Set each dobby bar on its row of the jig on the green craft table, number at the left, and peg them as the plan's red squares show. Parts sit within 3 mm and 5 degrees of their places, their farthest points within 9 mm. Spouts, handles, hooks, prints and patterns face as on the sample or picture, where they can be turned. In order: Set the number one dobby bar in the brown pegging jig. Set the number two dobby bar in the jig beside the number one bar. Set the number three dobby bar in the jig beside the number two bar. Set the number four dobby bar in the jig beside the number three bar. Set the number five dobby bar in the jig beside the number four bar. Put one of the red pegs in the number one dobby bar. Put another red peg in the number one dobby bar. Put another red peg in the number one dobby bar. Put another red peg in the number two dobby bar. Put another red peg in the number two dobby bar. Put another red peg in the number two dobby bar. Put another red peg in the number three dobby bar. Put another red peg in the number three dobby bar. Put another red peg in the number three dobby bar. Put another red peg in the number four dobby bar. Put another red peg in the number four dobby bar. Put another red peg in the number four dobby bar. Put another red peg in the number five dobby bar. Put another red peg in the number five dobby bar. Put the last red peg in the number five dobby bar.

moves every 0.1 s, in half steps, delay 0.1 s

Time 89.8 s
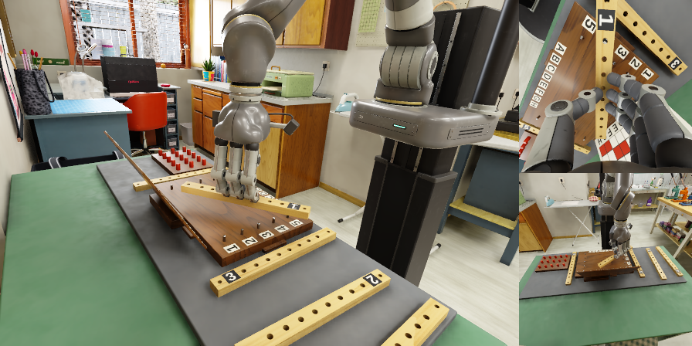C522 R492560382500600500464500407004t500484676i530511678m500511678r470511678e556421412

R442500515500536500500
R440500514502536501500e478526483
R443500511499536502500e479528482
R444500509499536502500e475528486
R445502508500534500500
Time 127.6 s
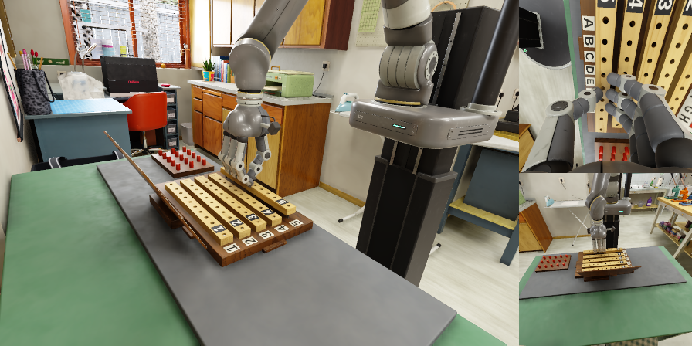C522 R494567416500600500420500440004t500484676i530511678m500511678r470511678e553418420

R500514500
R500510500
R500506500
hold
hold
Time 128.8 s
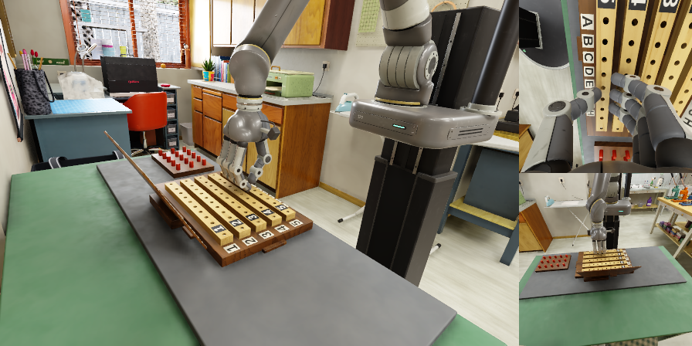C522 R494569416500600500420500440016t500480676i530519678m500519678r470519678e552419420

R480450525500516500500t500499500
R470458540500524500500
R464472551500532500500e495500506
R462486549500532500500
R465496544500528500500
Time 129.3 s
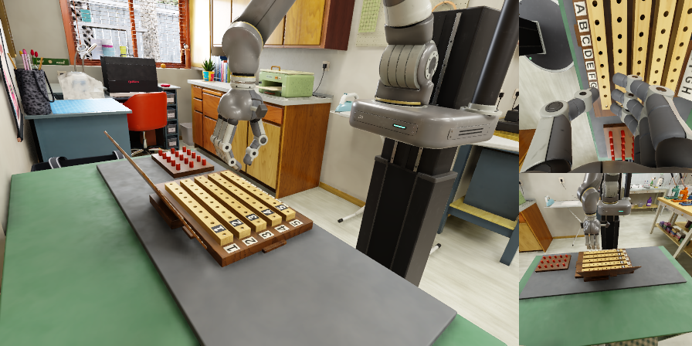C522 R488558425500600500411500455020t500477676i530520678m500521678r470521678e555416423

R475500534501520498500
R484500521500512500500
R493500508500506500500
R499500502
hold
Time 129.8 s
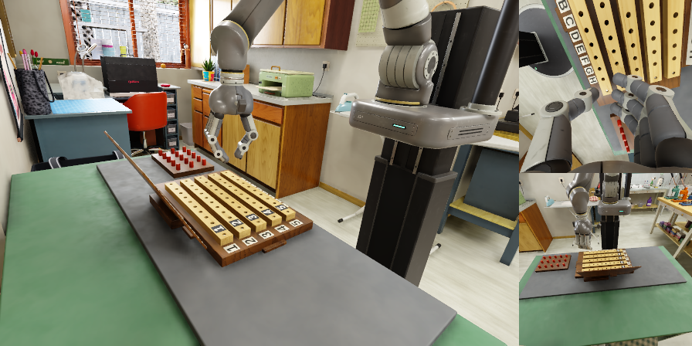C522 R483557432500600500404500471020t500477676i530520678m500521678r470521678e551418424

hold
Rt500497502i500506502m500503502r500505502
Rt500480506i500526506m500520505r500526506
Rt500460507i500558503m500545506r500558503
Rt500444501i500586485m500559500r500586485
Rt500449496m500551495
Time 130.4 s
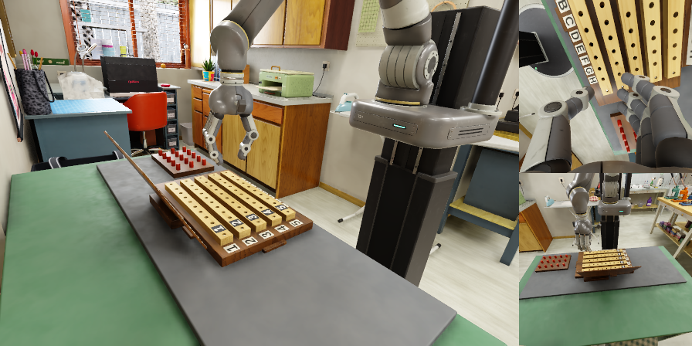C522 R483558432500600500404500471056t500461681i530546684m500540684r470546684e551418424

hold
Rt500480494i500516489m500512496r500516489
Ri500514489r500514489
hold
R497500503500504500500t500506499m500492500
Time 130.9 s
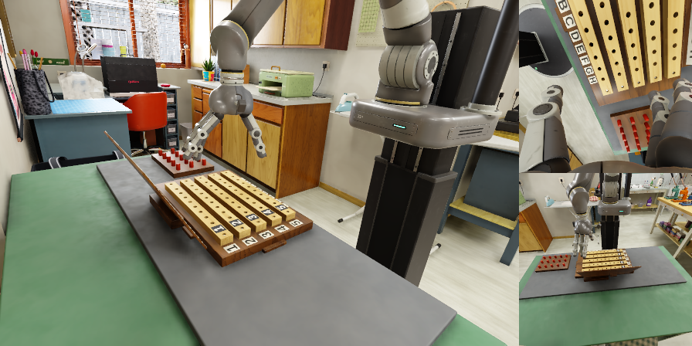C522 R482558432500600500404500471152t500410677i530618663m500590679r470617663e551418424

R495500509500508500500t500511499m500488499
R488500516500516500500t500510499m500490499
R480500525500526503500t500509499m500491499
R475500534500532503500t500508500m500489500
R471500539499536502500t500507500m500488500
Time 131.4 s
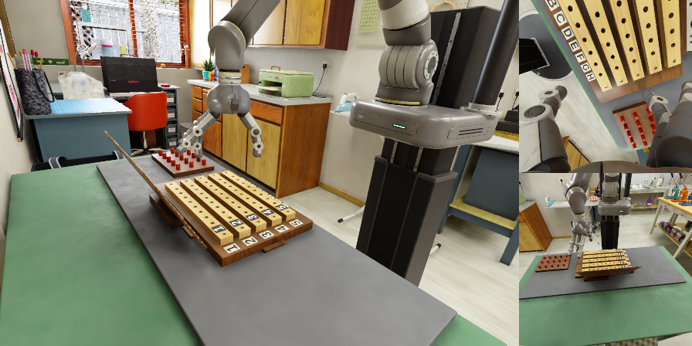C522 R480558436500600500401500483134t500420676i530624657m500577678r470624657e549419424

R471500539500538500500t500507500m500488500
R471500539502538501500t500507500m500488500
R471500536500538503500t500507499m500488500
R471500539500536503500t500508499m500488500
R470500540502536501500t500508500m500488500
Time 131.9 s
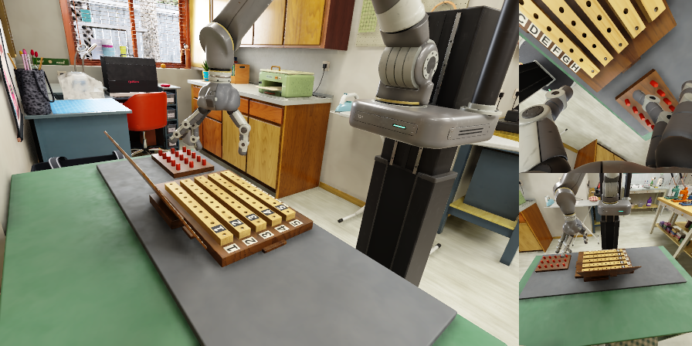C522 R472558446499600500402499519105t500430676i530624657m500558678r470624657e543423424

R473500537500538500500t500509500m500488500
R473500537500538503500t500509500m500488500e478522494
R471500539500536503500t500510500m500488500e478524492
R471500539502536501500t500510500m500488500e477524496
R470500537502538501500t500510500m500488500e476524500
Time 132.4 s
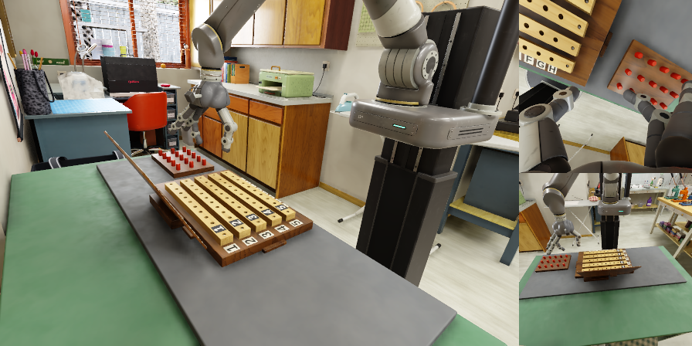C522 R464558457498600501415498552075t500442676i530624657m500541678r470624657e537429423

R471500536502536501500t500511500m500488500e476526500
R471500539502536501500t500512500m500488500e474526499
R471500539502538501500t500512500m500495500e475528502
R471500539500538503500t500512500m500495500e475528502
R471500539502536501500t500512500e475530505
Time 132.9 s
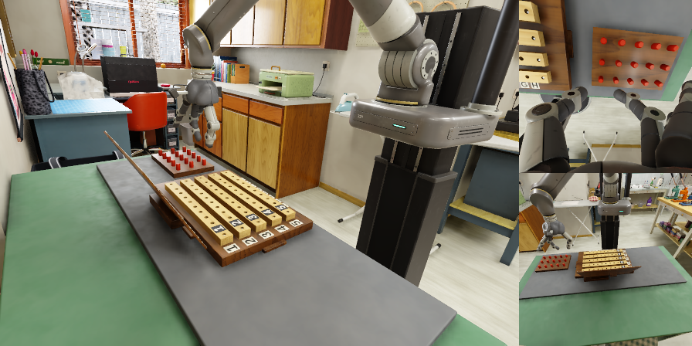C522 R456558468498600503439496580043t500457676i530624657m500524678r470624657e530437423

R471498539502536501500t500512500e473530506
R471500536502538501500
R471500536502538501500t500505498i500498502m500491497r500498502
R471502539502536501500t500503500i500501500m500500499r500501500
R471500539502536501500t500505499i500499501m500495498r500500501
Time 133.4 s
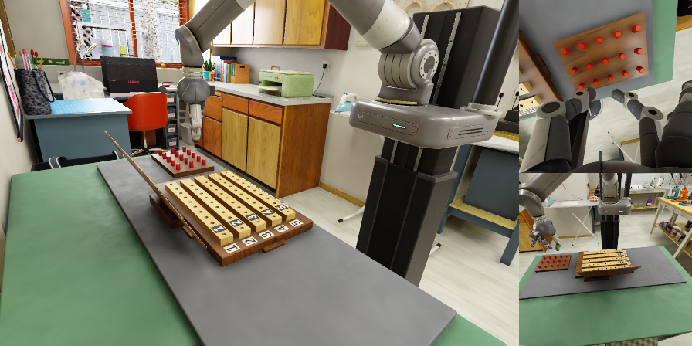C522 R448558478499600505472495596025t500472676i530624657m500520678r470624657e522446425

R471500539502538501500t500511497i500496503m500487495r500496504
R470500537502538501500t500501500i500500499m500501501r500500499
R471502539502536501500t500506498i500501499m500494498r500497502
R471506539502536501500t500498502i500503497m500511504r500503497
R474520536502534501500
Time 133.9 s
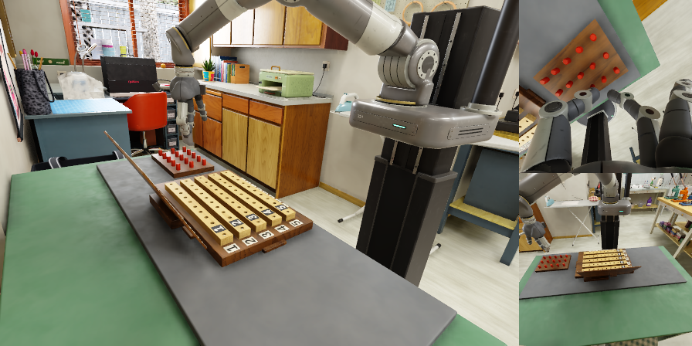C522 R440558489501600506508494600012t500478674i530619662m500514676r470622659e515456430

R477544530500530500500i500503497
R483556520500520500500i500503497m500503501
R494556510502508501500i500504496
R499544502i500505496
R501530498
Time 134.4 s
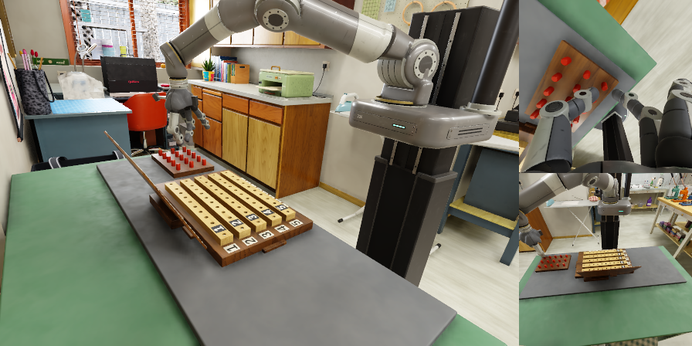C522 R435569496503600506530493595022t500476676i530616665m500521678r470624657e508468436

R500516500
Ri500505496
R500500500i500504496
hold
R500500500i500504496
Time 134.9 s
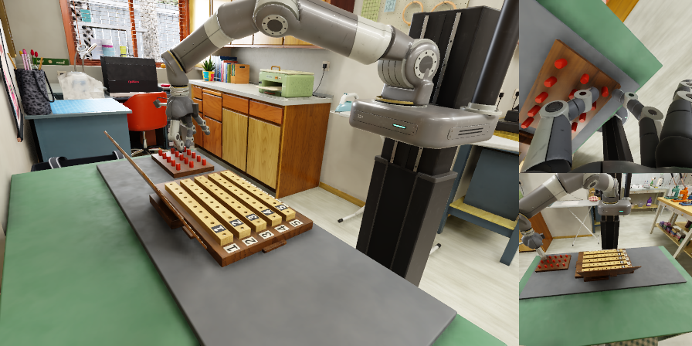C522 R435574496502600507530493595022t500476676i530622660m500521678r470624657e508470436

Rt500505500i500504496m500494500
R501502498i500504496
Rt500505500m500494500
R500502500t500505500m500494500
Rt500505500m500494500
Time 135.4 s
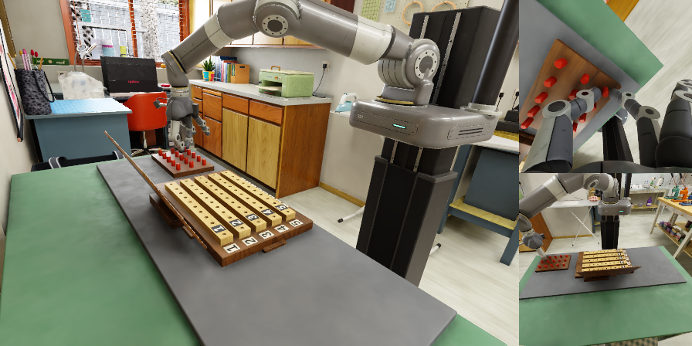C522 R435574496502600507530493595012t500481676i530620661m500516678r470624657e508470436

Rt500505498i500504496m500491497r500499501
Rt500516492i500501499m500474486r500495504
Rt500527486i500498502m500459474r500493506
R500492500t500530483i500495504m500456470r500492506
R500478500t500530484i500494505m500456471r500492506
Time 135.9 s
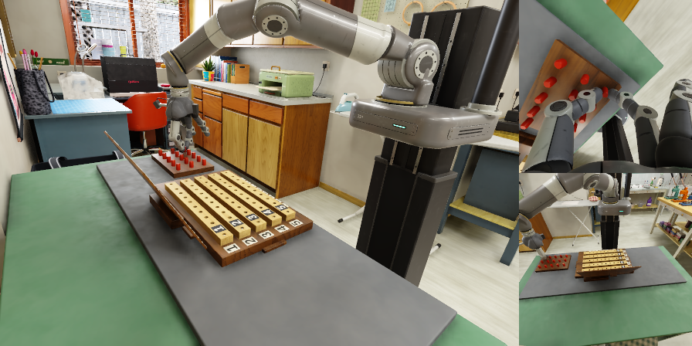C522 R435574496502600507530493595006t500484675i530618663m500513678r470621660e508470436

R502458494i500493505r500492506e508480491
R507436482t500529485r500492505e514468481
R514432459i500497502r500492505
R525446432r500492505
R532468411i500501499r500492505
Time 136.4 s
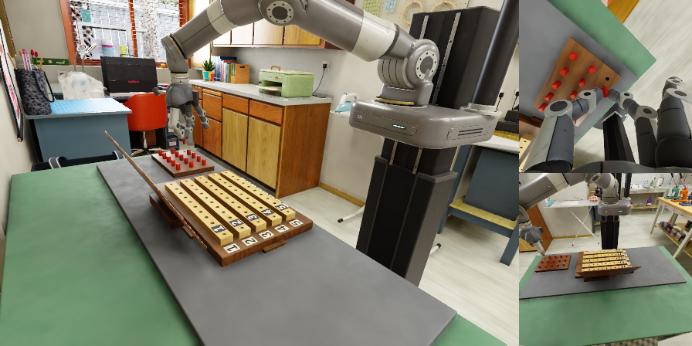C522 R436561491502600507530493595005t500485675i530607671m500513678r470608669e511463431

R534484403m500455470r500492504
R536494401r500491504
R536498401
R536500401e545490433
R536500401e547492434
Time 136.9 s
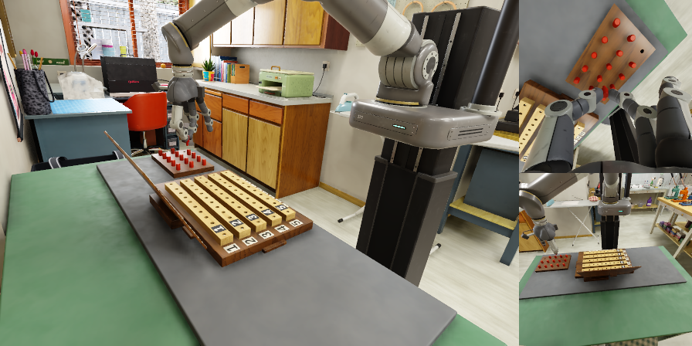C522 R446557465501600507530493595005t500485675i530603673m500513678r470596675e524453412

R536500401e548490441
R536500401e550492446
R536502401
R536500401
R536500401
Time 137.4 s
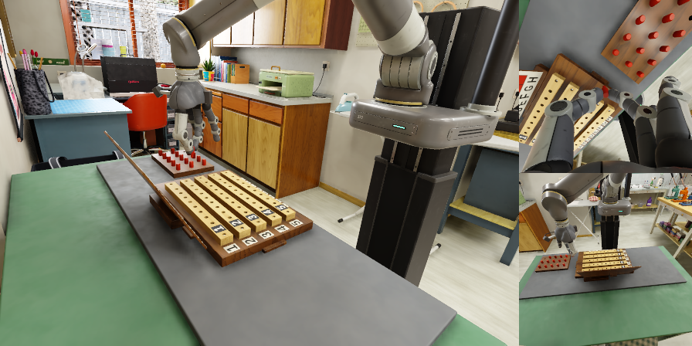C522 R456557438502600507530493595005t500485675i530603673m500513678r470595675e538451395

R536500401
R536500401
R536500401
R534500403e550510461
R534500403
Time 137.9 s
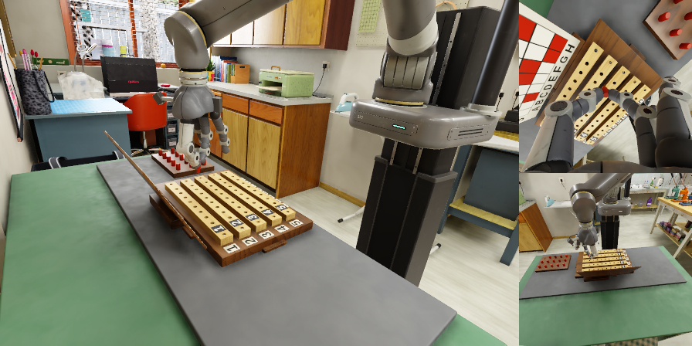C522 R466557410502600507530493595005t500485675i530603673m500513678r470595675e553450383

R536500401
R536500401
R535504405
R532508409
R526514425
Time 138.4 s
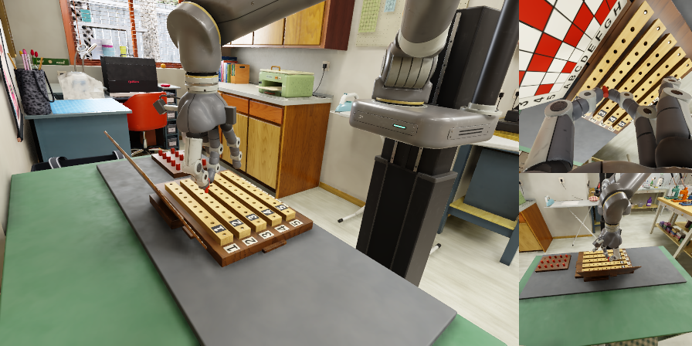C522 R475557383502600507530493595005t500485675i530603673m500513678r470595675e567453374

R518522449
R511526472
R504524490
R501516498
hold
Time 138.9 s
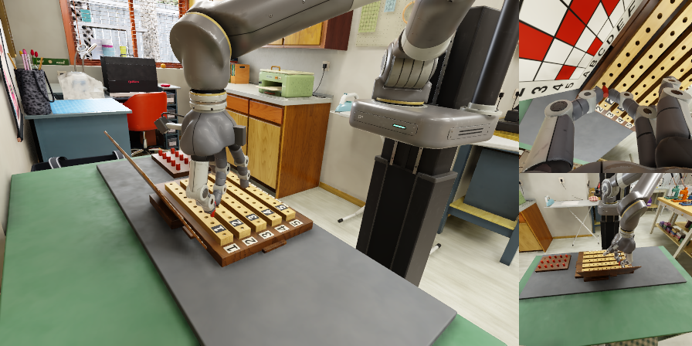C522 R480563370502600507530492595005t500485675i530603674m500513678r470595675e571458371

hold
hold
hold
R499504502
R499510502
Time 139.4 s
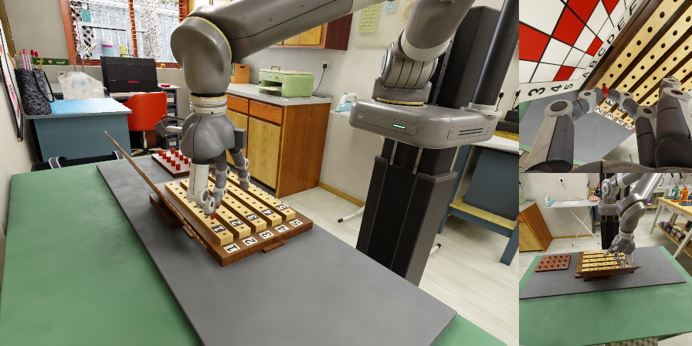C522 R480563370502600507530493595005t500485675i530603674m500513678r470595675e570458371

R500514500
R500516500
R500510500
Rt500527486m500454469r500499501
hold
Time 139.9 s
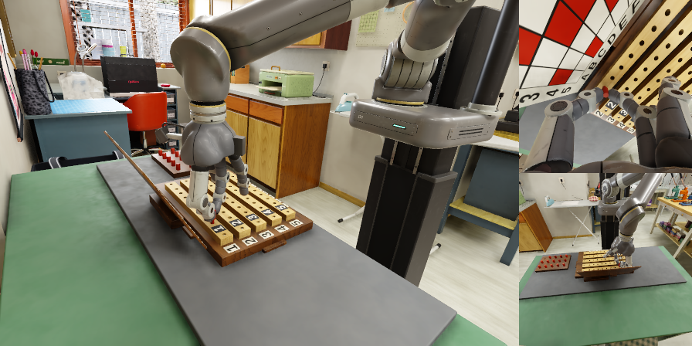C522 R480567370502600507530493595005t500485675i530603674m500513678r470595675e570460370

hold
R500512500
R498522499e498520493
R498528499
R501530498
R500524500
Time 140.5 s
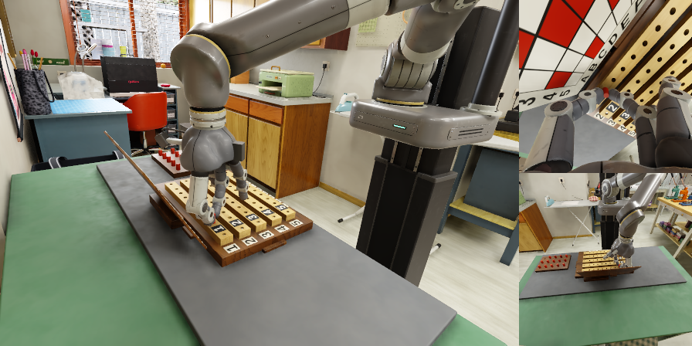C522 R480570370502600507530493595005t500485674i530603674m500514678r470594676e569463369

R500524500t500528486m500455471
hold
R502524501
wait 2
R502512501t500514494i500503498m500474488
R502502501t500499500i500501500m500499500
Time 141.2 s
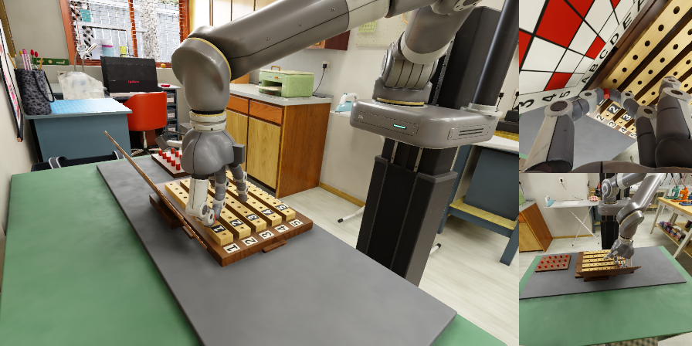C522 R480570370502600506530494595005t500486674i530603674m500515678r470594676e569463369

R500500500t500499500m500501500
R500498500t500498500m500502500
R500496500t500497500i500501500m500503500
R500494500t500494500i500506496m500505499r500509496
R500482500t500493501i500512492r500517491
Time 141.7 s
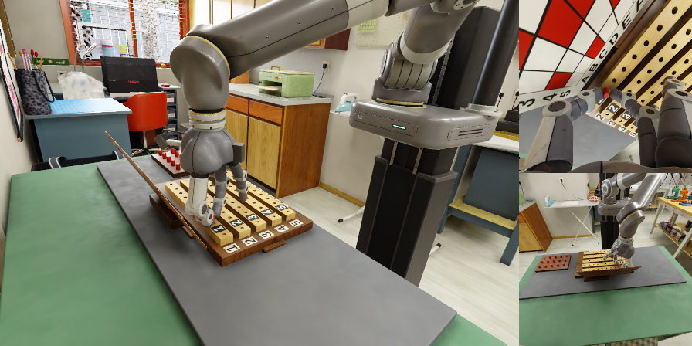C522 R480569370502600507530493595013t500483674i530604673m500519679r470595676e569462369

R499468504t500495501i500516488r500517490
R492456527i500514490m500501500r500516489
R483452556t500499501i500507495r500515489
R473464580t500499501i500505496
R468482597i500505495r500507494
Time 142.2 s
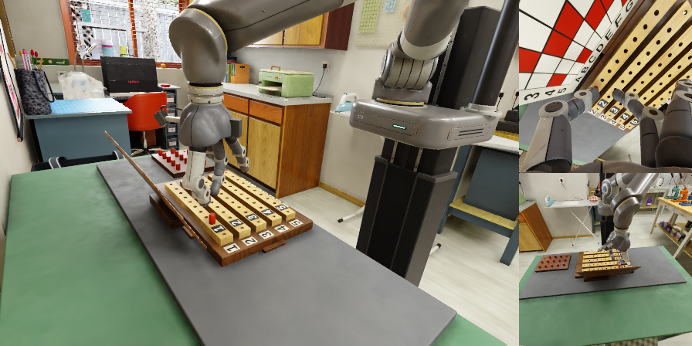C522 R477559378502600507530493595022t500477675i530619662m500522678r470620661e569456372

R465494604i500505496e455486527
R465498604i500505496e452492527
R466500603e451494529
R466500603e448494532
R466500603e447496536
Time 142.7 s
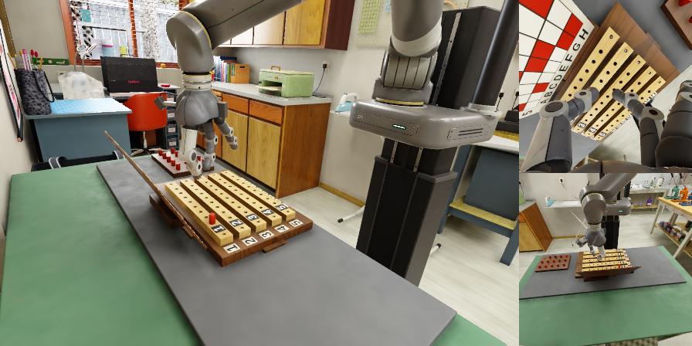C522 R468558407502600506530493595022t500476676i530623658m500522678r470624657e556451380

R465500604i500501499e446496541
R465500604e445500542
R466498603
R467500601
R466500603
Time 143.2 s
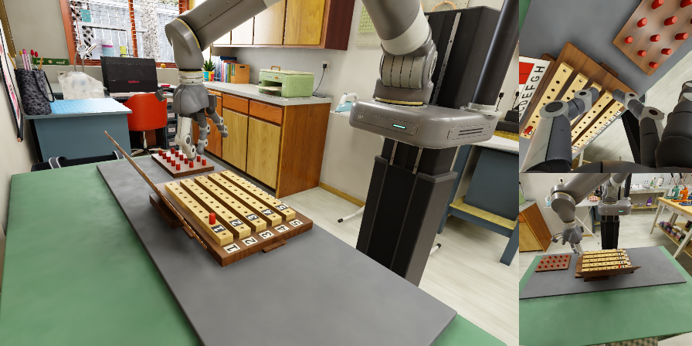C522 R458558435502600507530493595022t500476676i530625657m500522678r470624657e541451392

R466500603
R466500603
R466500603
R466500603e450520560
R466504603
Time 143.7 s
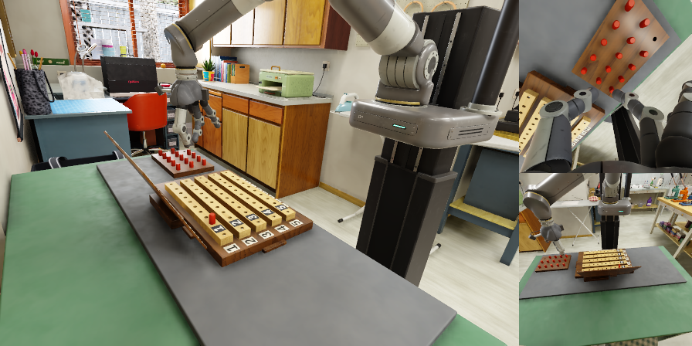C522 R448558464503600507530493595022t500476676i530625657m500522678r470624657e526453409

R467510601
R472532590
R478552568
R487558536
R496550510
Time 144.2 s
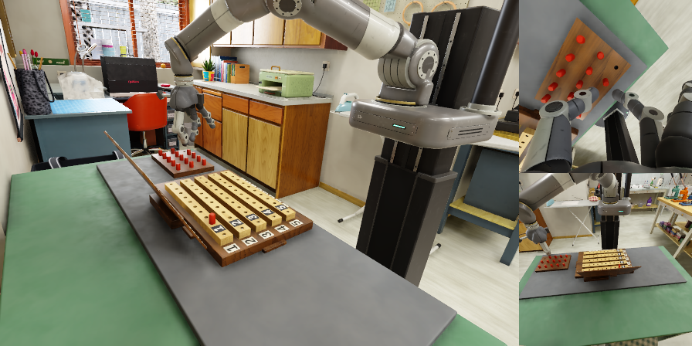C522 R441566488503600507530493595022t500476676i530625657m500522678r470624657e513461426

R501536498
R500524497
R498512499
hold
hold
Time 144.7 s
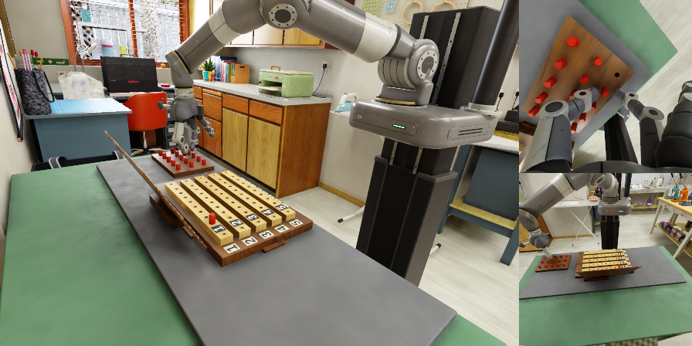C522 R440574488502600507530493595022t500476676i530625657m500522678r470624657e511466428

R501500498
Rt500504500m500496500
R501502498t500505500m500495500
R501502498t500505500
R501502498t500505500m500495500
Rt500505500m500495500
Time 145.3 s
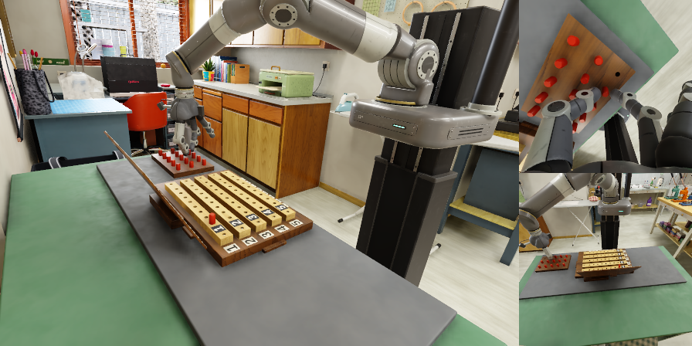C522 R441574488502600507530493595015t500480676i530625657m500518678r470624657e511466427

Rt500505500m500495500
Rt500505498i500499501m500492497r500499501
Rt500516492i500495504m500474487r500496504
R500498500t500527485i500493506m500459475r500493506
R500484500t500529484i500493506m500456472r500492506
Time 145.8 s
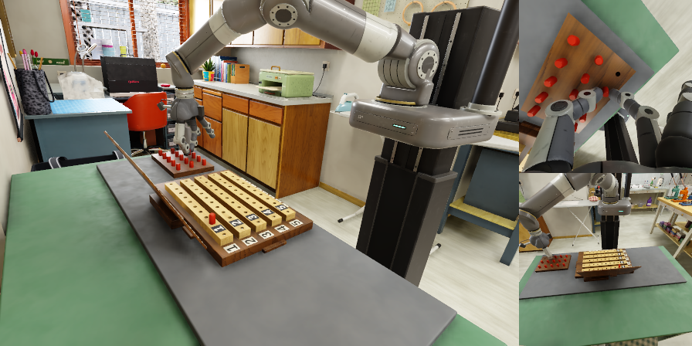C522 R441574488502600507530493595008t500484676i530623658m500515678r470623658e511466427

R501466498t500529484i500492506m500456472r500492506
R505444486i500492506r500492506
R510428467t500528485i500492506r500492505e525460471
R520436438i500492505r500492505e536460449
R529458412i500492505r500492505
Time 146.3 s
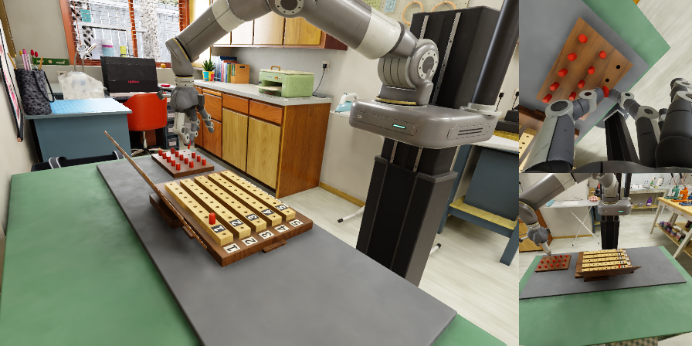C522 R442563484502600507530493595006t500485675i530612667m500514677r470611667e515459424

R531480397i500493504r500492505
R531492394i500493504r500492505
R533500396r500492504
R534500394
R534500394i500497501r500496502e551496438
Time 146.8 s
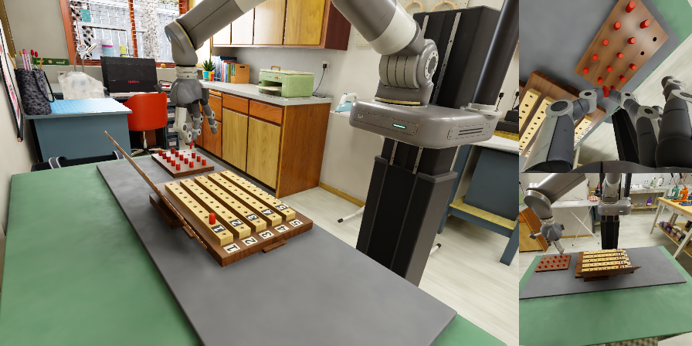C522 R450557457501600507530493595006t500485675i530601674m500514677r470599674e528451406

R532500393e553500443
R534502394i500497501r500498501e553500448
R533500396i500496501e552498453
R533500396e552500455
R534500394e552502458
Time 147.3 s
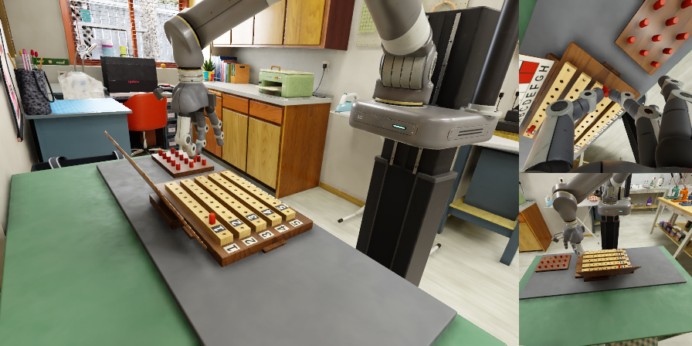C522 R460557428502600507530493595006t500485675i530596676m500514677r470595676e544450390

R534500394e551506460
R533500396
R533500396
R533502396
R531504397
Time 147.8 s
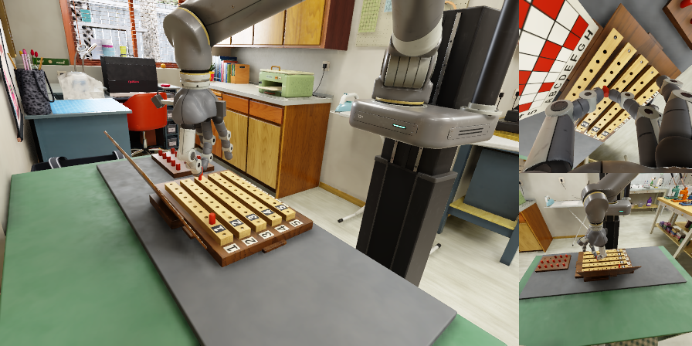C522 R469557398502600507530493595006t500485675i530594676m500514677r470594677e559452379

R529508403
R522518429
R514528457
R507526480
R502520491
